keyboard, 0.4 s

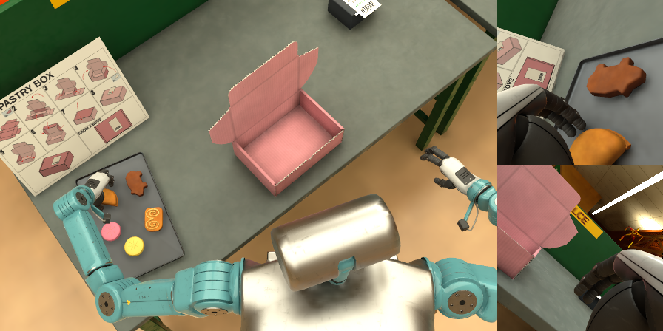R 402 1397 596, -32 82 47, -46 -57 68, 60, tips 15 9 124, 21 84 125, 5 84 125. L -520 1505 584, -10 99 2, -21 0 -98, 61, tips 15 -9 124, 21 -84 125, 4 -86 125. Base. Camera 1527, -6 91 40, 100 6 0

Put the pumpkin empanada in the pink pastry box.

L> f3 x6 thumb 0 -4 0 index 0 4 -1 middle 0 5 0
